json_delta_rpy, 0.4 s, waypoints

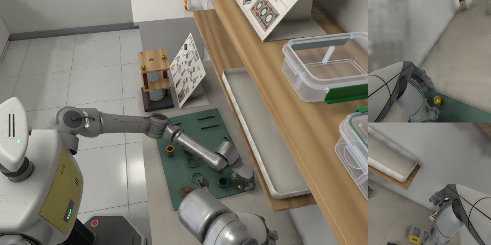R 657 -171 529, 0 0 -100, 100 0 0, 104, tips 9 -10 133, 25 112 135, 7 113 135, -11 113 131. L 795 184 60, -1 1 -100, -91 41 1, 45, tips 14 -20 134, 26 -81 136, 6 -81 135, -11 -43 72. Base. Camera 510 -342 1200, 1 62 -78, 100 -1 0

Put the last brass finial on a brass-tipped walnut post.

{"right": {"position": {"x": -0.1, "y": 0.1, "z": 0.0}}, "left": {"position": {"x": -0.4, "y": 0.3, "z": -9.0}, "rotation": {"roll": -0.5, "pitch": -0.1, "yaw": 0.0}, "grip": 0.37, "thumb": {"thumb_x": 1.0, "thumb_y": -4.0, "thumb_z": 0.0}, "index": {"index_x": 0.0, "index_y": 4.5, "index_z": 0.0}, "middle": {"middle_x": 0.0, "middle_y": 4.0, "middle_z": 0.0}, "ring": {"ring_x": 0.0, "ring_y": 0.0, "ring_z": 0.1}}, "base": {"forward": -0.1, "left": 0.2, "turn_left": 0.0}}
